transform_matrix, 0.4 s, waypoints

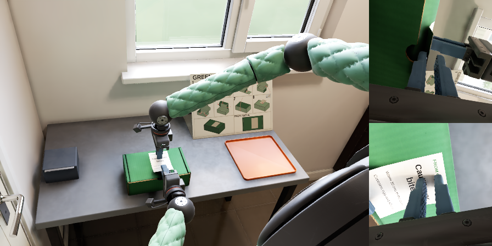R 804 32 89, 3 -1 -100, 96 -26 3, 13. L 716 56 95, 96 -23 -15, 15 -4 99, 13. Base. Camera 60 447 926, 64 -45 -62, -51 -85 9
right matrix: 0.265 0.964 0.026 0.804 0.964 -0.264 -0.008 0.032 -0.001 0.028 -1.000 0.089; gripper: 0.013
left matrix: 0.233 0.146 0.962 0.716 0.973 -0.039 -0.229 0.056 0.004 0.988 -0.151 0.095; gripper: 0.013
base: 0.000 0.000 0.000

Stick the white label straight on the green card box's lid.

right matrix: 0.265 0.964 0.028 0.800 0.964 -0.265 -0.009 0.033 -0.001 0.029 -1.000 0.089
left matrix: 0.233 0.172 0.957 0.672 0.972 -0.049 -0.228 0.081 0.008 0.984 -0.178 0.105; gripper: 0.014
